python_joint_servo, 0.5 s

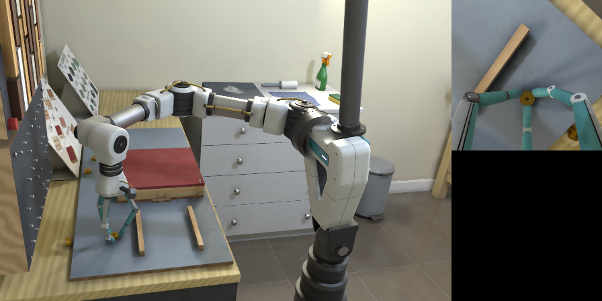R joints 102 30 -95 77 -86 88 -141, 634 -92 26, 0 0 -100, 99 13 0, 19, tips 0 -15 199, 14 9 199, -14 9 199. Torso joints 243. Base. Camera 625 943 784, -25 -87 -43, -97 24 7
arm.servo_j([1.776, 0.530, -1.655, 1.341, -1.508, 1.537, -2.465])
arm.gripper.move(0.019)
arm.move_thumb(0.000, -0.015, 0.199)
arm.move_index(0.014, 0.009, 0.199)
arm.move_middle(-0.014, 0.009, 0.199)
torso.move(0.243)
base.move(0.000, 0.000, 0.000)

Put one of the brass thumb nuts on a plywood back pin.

arm.servo_j([1.854, 0.525, -1.618, 1.327, -1.461, 1.627, -2.471])
arm.gripper.move(0.004)
arm.move_thumb(0.000, -0.002, 0.195)
arm.move_index(-0.003, -0.002, 0.192)
arm.move_middle(0.002, -0.001, 0.192)
